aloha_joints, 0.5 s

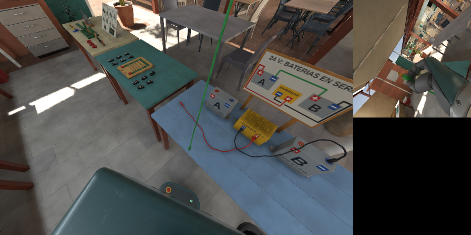R joints 94 55 -55 125 -109 29 -45, 437 23 1549, -8 98 17, 100 8 0, 8, tips 15 34 124, 23 59 125, 7 57 125, -10 43 56, -22 42 51. Torso joints 813. Base. Head 22 57. Camera 119 22 1522, 51 21 -83, 38 -93 0
[1.639, 0.962, -0.956, 2.177, -1.905, 0.499, -0.791, 0.09, 0.015, 0.034, 0.124, 0.023, 0.059, 0.125, 0.007, 0.057, 0.125, -0.010, 0.043, 0.056, -0.022, 0.042, 0.051, 0.813, 0.000, 0.000, 0.000, 0.385, 0.987]

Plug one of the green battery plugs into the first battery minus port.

[1.635, 1.050, -0.942, 2.191, -1.761, 0.468, -0.887, 0.00, 0.017, 0.056, 0.116, 0.021, 0.047, 0.120, 0.006, 0.045, 0.119, -0.010, 0.043, 0.056, -0.021, 0.042, 0.051, 0.813, 0.000, 0.000, 0.000, 0.385, 0.987]
